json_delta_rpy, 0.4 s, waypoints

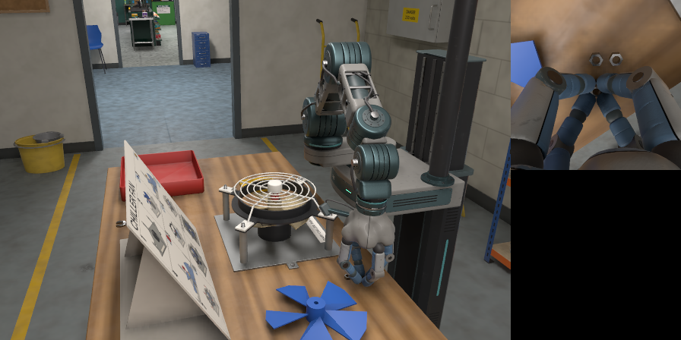R 303 440 21, 0 -1 -100, -100 0 0, 10, tips 0 -14 157, 15 0 157, 0 15 157, -14 0 157. Base. Camera 723 1159 597, -23 -90 -38, -97 25 -1

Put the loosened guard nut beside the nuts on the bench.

{"arm": {"position": {"x": -0.2, "y": 0.0, "z": -3.9}, "rotation": {"roll": 0.4, "pitch": -0.1, "yaw": 0.0}, "grip": 0.00, "thumb": {"thumb_x": 0.0, "thumb_y": 3.1, "thumb_z": -2.0}, "index": {"index_x": -6.0, "index_y": 0.0, "index_z": -3.0}, "middle": {"middle_x": 1.0, "middle_y": -4.9, "middle_z": -2.0}, "ring": {"ring_x": 4.0, "ring_y": 0.0, "ring_z": -2.0}}}
